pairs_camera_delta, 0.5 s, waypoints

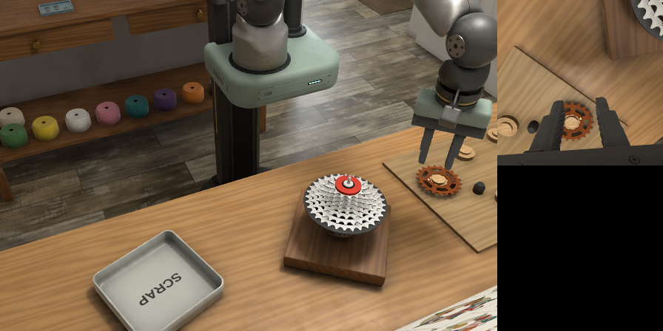R 325 -13 874, 0 75 66, -93 -23 27, 33. Base. Camera 711, 0 -75 -66

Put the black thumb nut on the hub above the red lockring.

position x=+107 y=+10 z=+68 rotation rx=+0.0 ry=-41.0 rz=-36.1
